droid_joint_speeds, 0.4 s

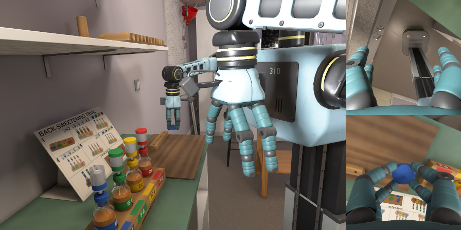R joints 73 113 -75 140 -89 82 129, 289 -389 202, 5 -2 -100, 20 98 -1, 20, tips 19 -17 130, 19 19 130, -19 18 130, -19 -17 130. L joints 116 64 -89 131 -65 101 -20, 331 200 330, 0 0 -100, 0 -100 0, 112, tips 19 66 131, 19 -66 131, -19 -66 131, -19 66 131. Torso joints 831. Base. Camera 517 514 485, -24 -94 -25, -96 26 -6

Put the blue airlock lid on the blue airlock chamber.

[0.08, -0.96, 0.33, -0.19, -0.03, 0.45, 0.72, 0.95, 0.000, 0.000, 0.000, 0.000, 0.000, 0.000, 0.000, 0.000, 0.000, 0.000, 0.000, 0.000, 0.00, 0.00, 0.00, 0.01, 0.00, 0.00, 0.00, 0.00, 0.000, 0.000, 0.000, 0.000, 0.000, 0.000, 0.000, 0.000, 0.000, 0.000, 0.000, 0.000, 0.000, 0.000, 0.000, 0.000]
